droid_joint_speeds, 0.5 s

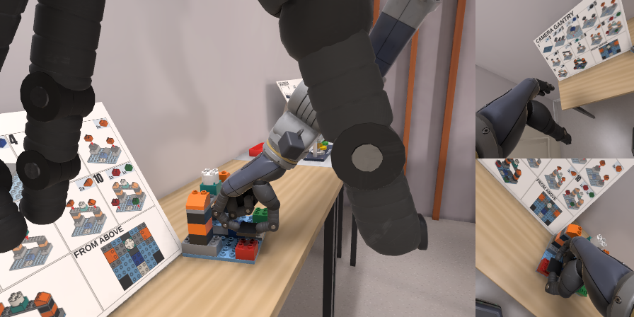R joints 45 36 -112 100 -3 -77 79, 406 -61 44, -1 -1 -100, 100 -7 -1, 16, tips 16 24 107, 17 66 108, 6 44 63, -10 43 56, -22 41 51. L joints 37 14 -1 135 24 -115 -20, 349 311 259, 0 0 -100, -100 0 0, 96, tips 15 12 123, 21 -106 124, 4 -106 125, -13 -107 122, -28 -104 102. Torso joints 697. Base. Camera 312 394 296, 21 -94 -26, -98 -21 -5

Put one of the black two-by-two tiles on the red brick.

[-0.03, -0.02, 0.01, -0.07, -0.01, 0.06, 0.00, 0.99, 0.000, 0.000, 0.000, 0.000, 0.000, 0.000, 0.000, 0.000, 0.000, 0.000, 0.000, 0.000, 0.000, 0.000, 0.000, 0.00, 0.00, 0.00, 0.00, 0.00, 0.00, 0.00, 0.00, 0.000, 0.000, 0.000, 0.000, 0.000, 0.000, 0.000, 0.000, 0.000, 0.000, 0.000, 0.000, 0.000, 0.000, 0.000, 0.000, 0.000, 0.000, 0.000]
